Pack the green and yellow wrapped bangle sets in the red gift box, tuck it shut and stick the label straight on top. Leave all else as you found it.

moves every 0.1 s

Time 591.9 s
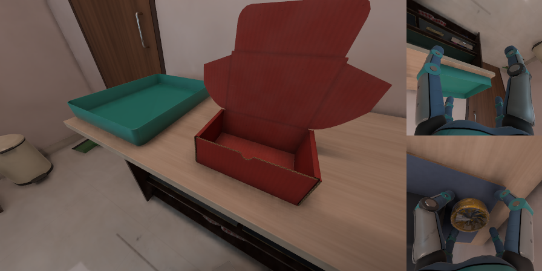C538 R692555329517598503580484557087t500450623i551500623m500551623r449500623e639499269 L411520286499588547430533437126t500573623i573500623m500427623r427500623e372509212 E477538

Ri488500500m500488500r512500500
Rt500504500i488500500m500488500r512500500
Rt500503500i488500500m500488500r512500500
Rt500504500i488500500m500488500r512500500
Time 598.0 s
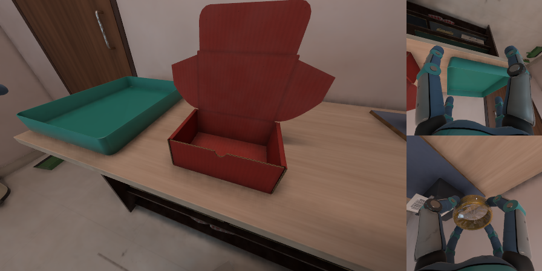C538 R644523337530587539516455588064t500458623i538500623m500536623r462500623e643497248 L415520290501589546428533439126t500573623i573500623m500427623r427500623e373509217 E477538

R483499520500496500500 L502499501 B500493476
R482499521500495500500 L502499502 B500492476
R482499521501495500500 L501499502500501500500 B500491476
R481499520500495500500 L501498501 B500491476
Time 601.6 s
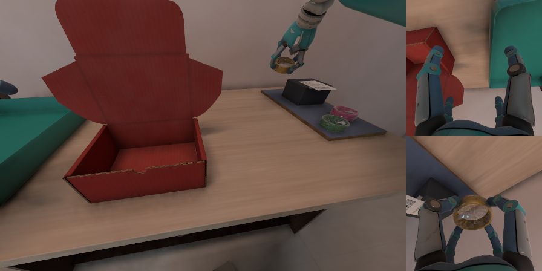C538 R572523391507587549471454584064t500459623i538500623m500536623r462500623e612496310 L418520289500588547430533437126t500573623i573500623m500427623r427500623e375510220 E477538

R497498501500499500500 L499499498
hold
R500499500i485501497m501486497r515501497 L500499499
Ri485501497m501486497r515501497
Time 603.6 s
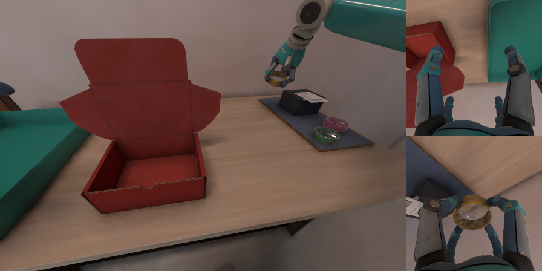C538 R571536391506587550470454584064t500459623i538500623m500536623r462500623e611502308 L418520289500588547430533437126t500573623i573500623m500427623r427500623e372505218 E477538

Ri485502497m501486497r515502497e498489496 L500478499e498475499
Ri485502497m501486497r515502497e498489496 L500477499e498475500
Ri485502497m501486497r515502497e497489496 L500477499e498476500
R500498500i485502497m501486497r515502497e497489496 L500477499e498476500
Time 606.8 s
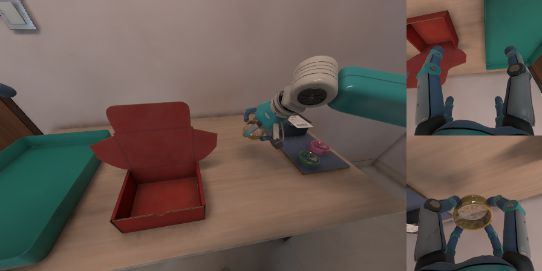C538 R541564344484584552440450562064t500459623i538500623m500536623r462500623e615521287 L418521289500588547430533437126t500573623i573500623m500427623r427500623e369499217 E477538

R472501456501487500500i485502497m501486497r515502497
R472502456500487500500i485502497m501485497r515502497e494509494
R471503457500486500500i485502497m501485497r515502497e492510496
R470504458500485500500i485502497m501486497r515502497e489512496
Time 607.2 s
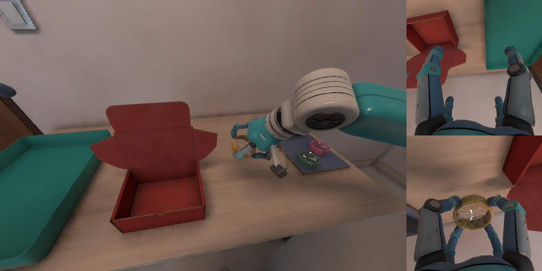C538 R528566325474584548428450549064t500458623i538500623m500536623r462500623e612526284 L418521289500588547430533437126t500573623i573500623m500427623r427500623e369498217 E477538

R468504460498486499500i485502497m501486497r515502497e482514498
R464504464497487498500i485502497m501485497r515502497e473516503
R460504471496490497500i485502497m501485497r515502497e464517507
R459504479495493497500i485502497m501485497r515502497e458516510
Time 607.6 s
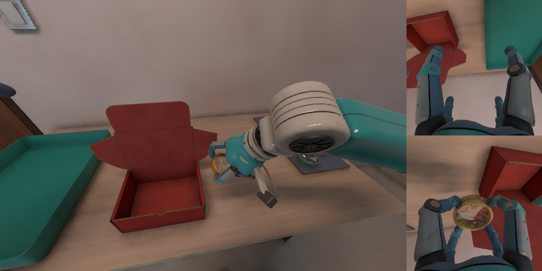C538 R511568311470587539419455538064t500458623i538500623m500536623r462500623e601533284 L418520289500588547430533437126t500573623i573500623m500427623r427500623e369499217 E477538

R458502486494496496500i485502497m501485496r515502497e453513512
R458501491493498495500i485502497m501485496r515502497
R457501495493499495500i485502497m501485496r515502497
R456501497493500494500i485502496m501486496r515502496
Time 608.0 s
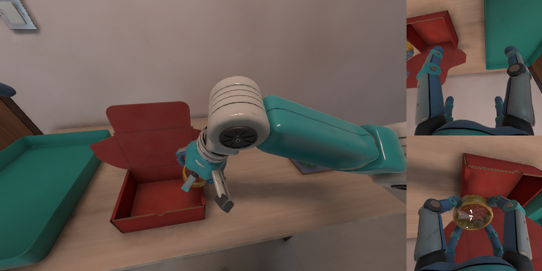C538 R493570307475592529415465540064t500458623i538500623m500536623r462500623e579537289 L418520289500588547430533437126t500573623i573500623m500427623r427500623e369499217 E477538

R456500498493501494500i485502496m501486496r515502496
R456500498493501495500i485502497m501486497r515502497
R456500498493500495500i485502497m501486496r515502497
R456500498493500494500i485502497m501485496r515502497
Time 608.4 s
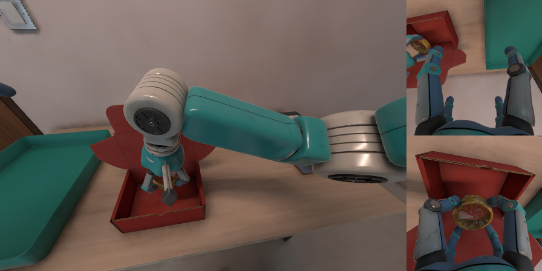C538 R473571307484597519413477544064t500458623i538500623m500536623r462500623e555535292 L418521289500588547430533437126t500573623i573500623m500427623r427500623e369499217 E477538

R461500498494500495500i485502497m501485497r515502497
R470500498496500497500i485502497m501486497r515502497
R482500498497501498500i485502497m501486497r515502497
R493499499i485502497m501485497r515502497
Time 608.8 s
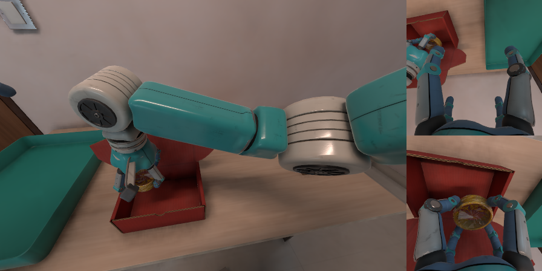C538 R462571306489599513412484546064t500458623i538500623m500536623r462500623e539530292 L418521289500588547430533437126t500573623i573500623m500427623r427500623e369499217 E477538

Ri485502497m501485497r515502497
Ri485502497m501485497r515502497
Ri485502497m501485496r515502497
Ri485502497m501485496r515502497
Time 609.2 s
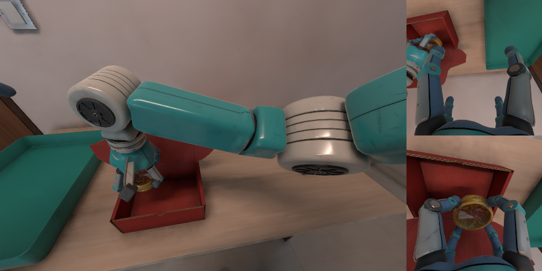C538 R462571306489598513413484546064t500458623i538500623m500536623r462500623e539530292 L418521289500588547430533437126t500573623i573500623m500427623r427500623e369499217 E477538

R500499499i485502497m501485496r515502497
R501506500i485502497m501485496r515502497
R502514501i485502497m501486496r515502497
R503523502i485502497m501486497r515502497
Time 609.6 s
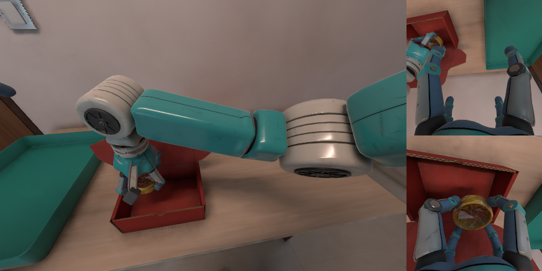C538 R462576306489598513413484546064t500458623i538500623m500536623r462500623e539530291 L418521289500588547430533437126t500573623i573500623m500427623r427500623e369499217 E477538

R502530502501500500500i485502497m501486497r515502497
R502533501i485502497m501485496r515502497
R501532500i485502497m501485496r515502497
R500528499i485502497m501485496r515502497
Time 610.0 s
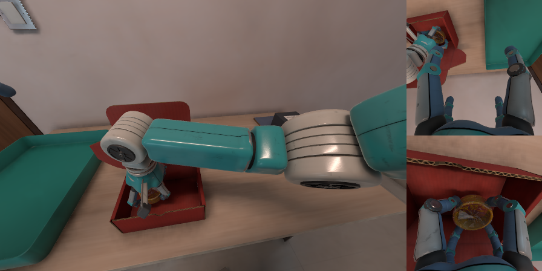C538 R463590307489598514412484546064t500458623i538500623m500536623r462500623e540533288 L418521289500588547430533437126t500573623i573500623m500427623r427500623e369499217 E477538

R500522499i485502497m501485496r515502497
R500517500i485502497m501485497r515502497
R500513500t500507499i488502498m501489498r511502498
R501507499t500502500i496501500m500496500r504501500
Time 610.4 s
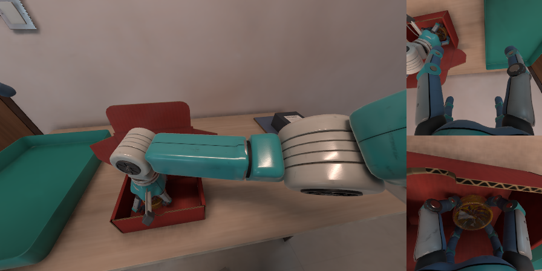C538 R463598307489598514412484545065t500458623i538500623m500537623r462500623e539533286 L418521289500588547430533437126t500573623i573500623m500427623r427500623e369498217 E477538

Rt500499500i501500500m500501500r499500500
Rt500498500i502500500m500502500r498500500
Rt500497500i503500500m500503500r497500500
Rt500496500i504500500m500504500r496500500
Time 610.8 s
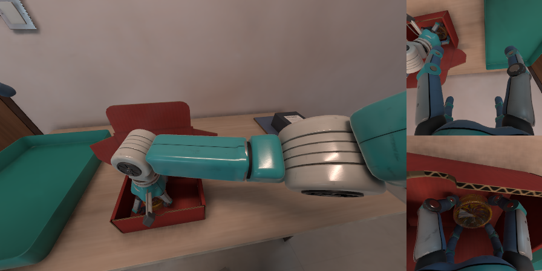C538 R463598307489598514412484545070t500456623i541500623m500539624r459500623e539534286 L418521289500588547430533437126t500573623i573500623m500427623r427500623e369499217 E477538

Ri505500500m500507500r495500500
Rt500499500
hold
Rt500501500
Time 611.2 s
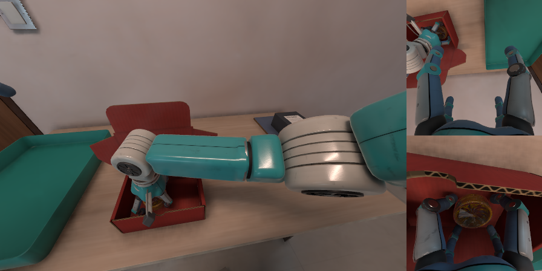C538 R463598307489598514412484545078t500454623i545500623m500545624r455500623e539534286 L418521289500588547430533437126t500573623i573500623m500427623r427500623e369499217 E477538

hold
hold
R500490500
R500480500
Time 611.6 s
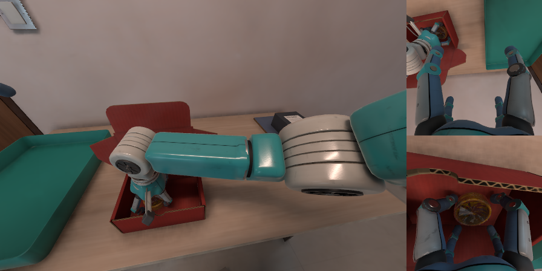C538 R463595307489598514412484545078t500454623i545500623m500545624r455500623e539534286 L418521289500588547430533437126t500573623i573500623m500427623r427500623e369499217 E477538

R500470500
R501463500
R501459499
R503459499500499500500t500496500i505500500m500504500r495500500
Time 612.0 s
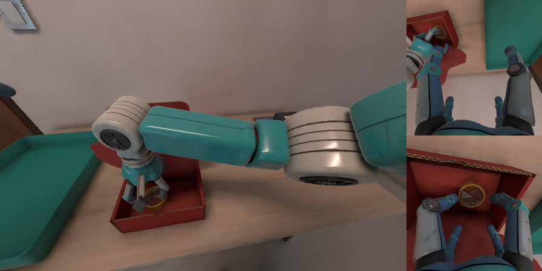C538 R463580307489598514412483545078t500454623i545500623m500546624r455500623e541532289 L418521289500588547430533437126t500573623i573500623m500427623r427500623e369499217 E477538

R514463500501498500500m500505500
R527469501502497501500e525501512
R541481501503496501500
R550492501504495501500t500499500
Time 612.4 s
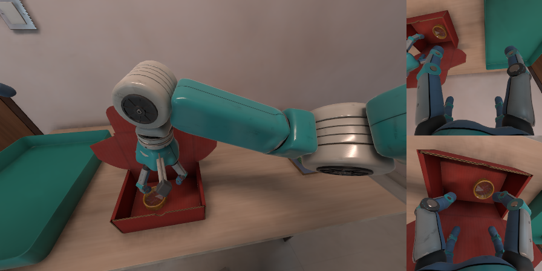C538 R477569308486598517410481540086t500450623i550500623m500550624r450500623e551533294 L418521289500588547430533437126t500573623i573500623m500427623r427500623e369499217 E477538

R554498501505494502500
R554499501505494502500
R554499501505495502500
R553498502505496502500
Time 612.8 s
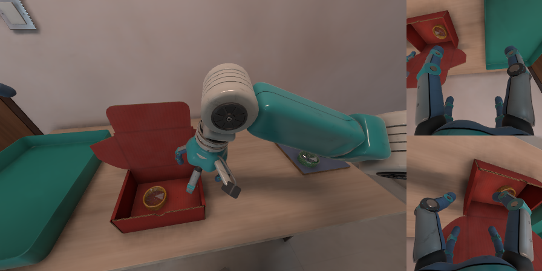C538 R500569308482596523408475531087t500450623i550500623m500550624r450500623e577535293 L418521289500588547430533437126t500573623i573500623m500427623r427500623e369499217 E477538

R553497503505498501500
R552496506505501501500
R552494508504505501500
R552493510504508501500
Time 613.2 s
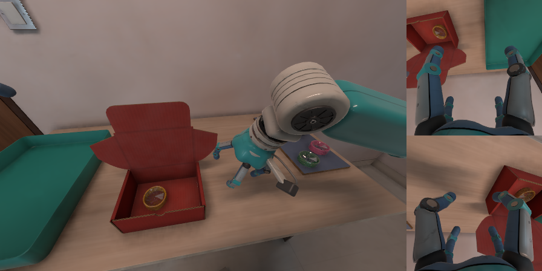C538 R523567312481593530410471532087t500450623i550500623m500550624r450500623e601530288 L418521289500588547430533437126t500573623i573500623m500427623r427500623e369499217 E477538

R550492513505511500500
R550491515505514500500
R549492516505516500500
R550494516504516500500
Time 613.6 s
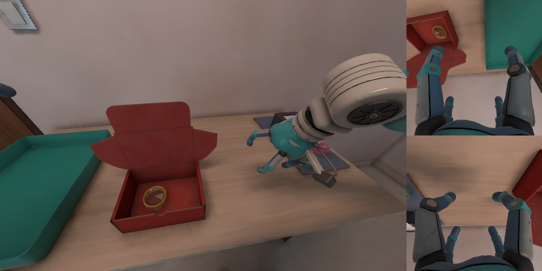C538 R545564318488591540419468548087t500450623i550500623m500550624r450500623e620521281 L418521289500588547430533437126t500573623i573500623m500427623r427500623e369499217 E477538

R550498516503516500500
R550502516502517499500e527476483
R549506516501517499500e522478485
R548509516500517499500
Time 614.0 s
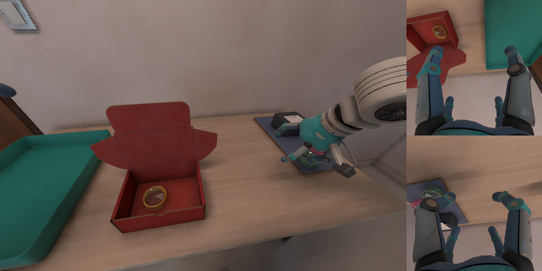C538 R567565326499590544433467566087t500450623i550500623m500550624r450500623e632510273 L418521289500588547430533437126t500573623i573500623m500427623r427500623e369499217 E477538

R548513516499517499500
R547516516498517499500
R547517516498517499500
R545516515498517499500
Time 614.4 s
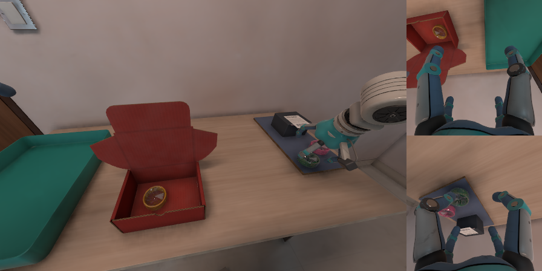C538 R588573333512591540452470582087t500450623i550500623m500550624r450500623e636506268 L418520289500588547430533437126t500573623i573500623m500427623r427500623e369499217 E477538

R537513512498514499500
R527509509499509500500
R514504504500505500500
hold
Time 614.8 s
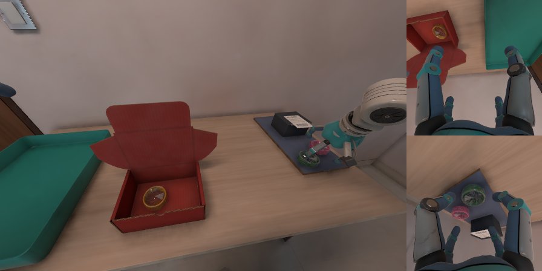C538 R598576336516591537462471588087t500450623i550500623m500550624r450500623e637505266 L418520289500588547430533437126t500573623i573500623m500427623r427500623e369499217 E477538

R500499499
hold
R500500500499500500500
R502506504497500501500
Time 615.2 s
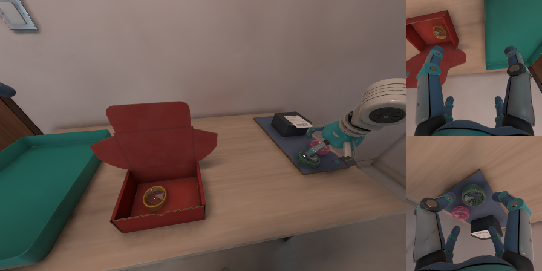C538 R598577336516592536462472588087t500450623i550500623m500550624r450500623e637505266 L418520289500588547430533437126t500573623i573500623m500427623r427500623e369499217 E477538

R505514508494500502500
R507523513491499504500 L500499500
R508529515489499505500
R507526512492500503500
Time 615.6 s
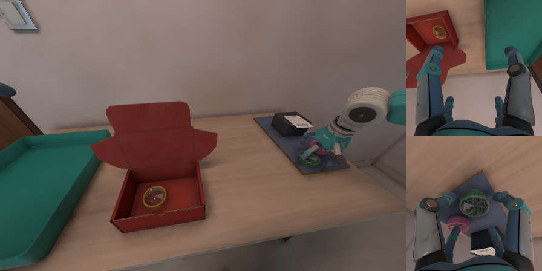C538 R601588341511597523463482591087t500450623i550500623m500550624r450500623e633509272 L418521289500588547430533437126t500573623i573500623m500427623r427500623e369499217 E477538

R504520507496500501500
R503518504499500501500
R502516504
R501510502
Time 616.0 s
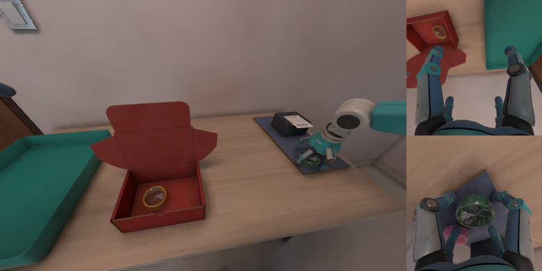C538 R602596343510597522463483592087t500450623i550500623m500550624r450500623e629513274 L418521289500588547430533437126t500573623i573500623m500427623r427500623e369499217 E477538

hold
hold
Rt500504500i496500500m500497500r504500500
Rt500512500i489500500m500489500r512500500
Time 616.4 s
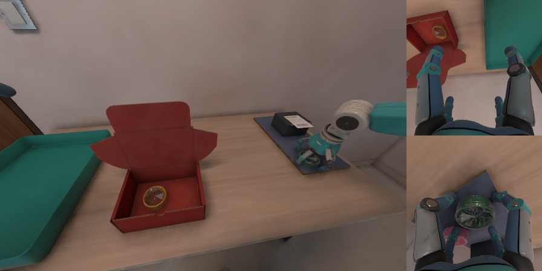C538 R602596343510597522463483592084t500452623i548500623m500549624r452500623e629514274 L418521289500588547430533437126t500573623i573500623m500427623r427500623e369499217 E477538

R500499500t500512500i489500500
Rt500512500i488500500m500489500r512500500
Rt500504500i495500500m500495500r504500500
Rt500502499i494500499m500495499r506500499
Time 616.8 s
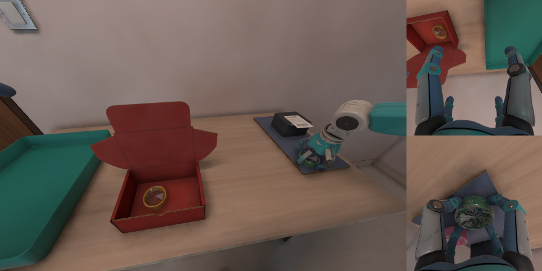C538 R602596343510597522463483592066t500462624i540500624m500541624r460500624e629514274 L418521289500588547430533437126t500573623i573500623m500427623r427500623e369499217 E477538

Rt500506498i489500497m500489497r511500497
Rt500509498i486500497m500486497r515500497
Ri486500497m500487497r514500497
hold
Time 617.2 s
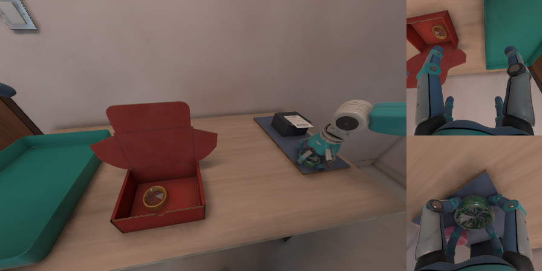C538 R602596343510597522463483592064t500462623i540500623m500539623r461500623e629514274 L418521289500588547430533437126t500573623i573500623m500427623r427500623e369499217 E477538

hold
R500491498
R499482496
R498473493
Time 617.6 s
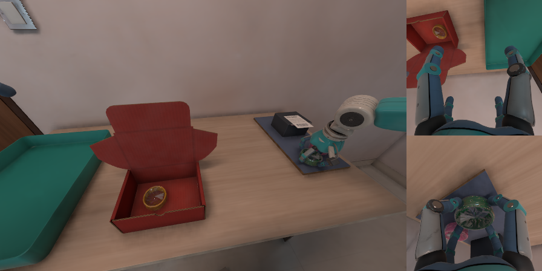C538 R602591342510597522463483592064t500462623i540500623m500539623r461500623e631512274 L418521289500588547430533437126t500573623i573500623m500427623r427500623e369499217 E477538

R496466491501500500500
R490465489502497500500
R483468487504494500500
R472476485506490499500
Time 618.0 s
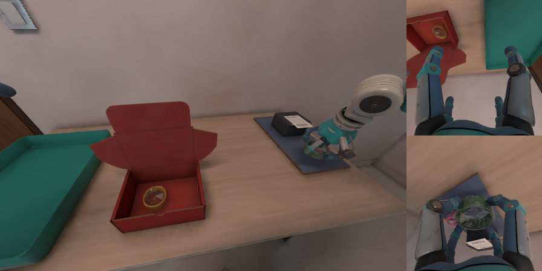C538 R596577338509596527458479588063t500462623i540500623m500539623r461500623e636504272 L418521289500588547430533437126t500573623i573500623m500427623r427500623e369499217 E477538

R464484484508487498500
R460489484509486499500
R460490484510485499500
R460491484510485499500
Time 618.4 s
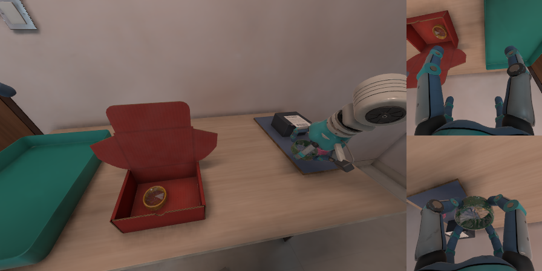C538 R578573331504591541439469573063t500462623i540500623m500539623r461500623e635507270 L418521289500588547430533437126t500573623i573500623m500427623r427500623e369499217 E477538

R459491483509485499500
R459491483508484499500
R458492484507483499500
R457494483505483500500
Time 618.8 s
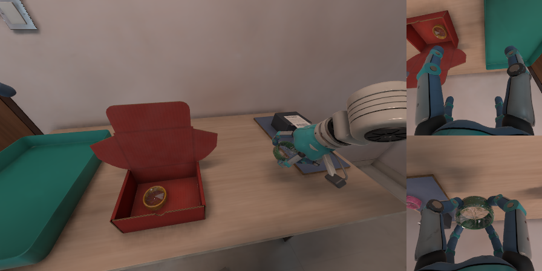C538 R560570324493586551423463552063t500462623i540500623m500539623r461500623e631514270 L418521289500588547430533437126t500573623i573500623m500427623r427500623e369499217 E477538

R456495483504483500500
R456496483503483500500
R455497483502482500500
R455498483500482500500
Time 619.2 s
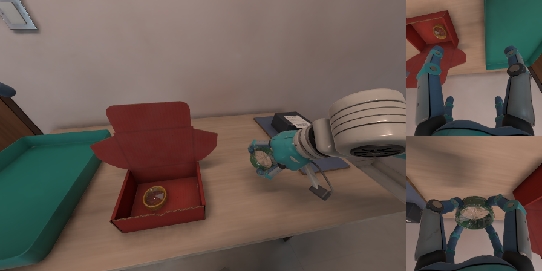C538 R540569317480584551412462529063t500462623i540500623m500539623r461500623e622522274 L418521289500588547430533437126t500573623i573500623m500427623r427500623e369499217 E477538

R455498484499483500500
R454499485498486500500
R452500486496490499500
R453500489495497498500
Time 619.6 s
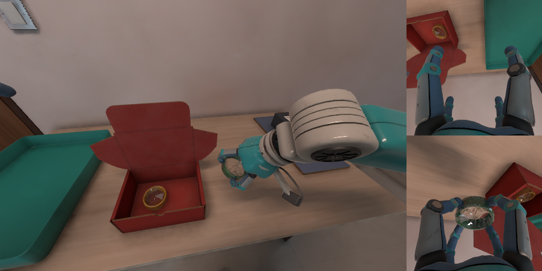C538 R519569311473586542408464514063t500462623i540500623m500539623r461500623e607531281 L418521289500588547430533437126t500573623i573500623m500427623r427500623e369499217 E477538

R455500492494502498500
R456501495492507497500e443517512
R458501497491512497500
R461501498491514497500
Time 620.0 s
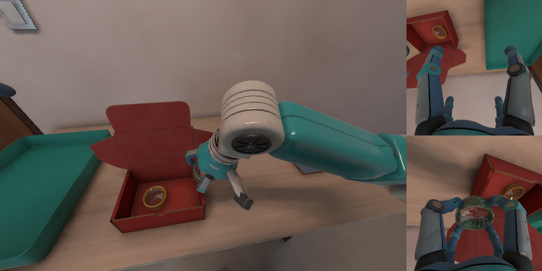C538 R500570309481592535409470530063t500462623i540500623m500539623r461500623e583539285 L418520289500588547430533437126t500573623i573500623m500427623r427500623e369498217 E477538

R464501499492515496500
R466501500492515496500
R467501501492515497500
R473500500493512497500
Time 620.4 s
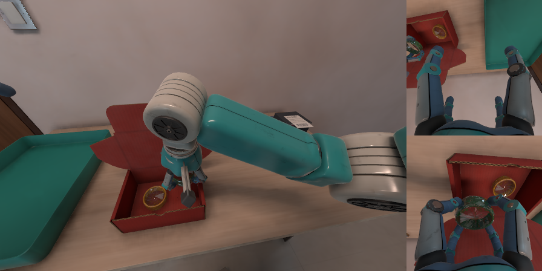C538 R485571309494596526417480552063t500462623i540500623m500539623r461500623e560540285 L418520289500588547430533437126t500573623i573500623m500427623r427500623e369498217 E477538

R481499499495508498500
R490499499498504499500
hold
hold
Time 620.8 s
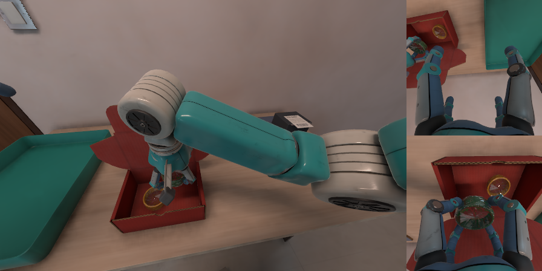C538 R482571309497597524420483558063t500462623i540500623m500539623r461500623e552539285 L418520289500588547430533437126t500573623i573500623m500427623r427500623e369498217 E477538

hold
hold
R501506500
R502515501500501500500
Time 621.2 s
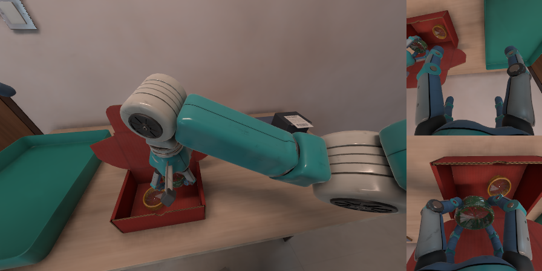C538 R482574309497597524420483558063t500462623i540500623m500539623r461500623e552539284 L418520289500588547430533437126t500573623i573500623m500427623r427500623e369498217 E477538

R502523501
R502529501
R501532500
R501532500500500501500
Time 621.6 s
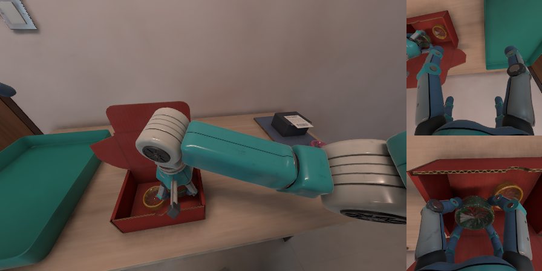C538 R482587309497597524420483558063t500462623i540500623m500539623r461500623e554541282 L418520289500588547430533437126t500573623i573500623m500427623r427500623e369498217 E477538

R500527500
R501522499
R500517499
R500512500t500506499i489499498m500491499r510499498
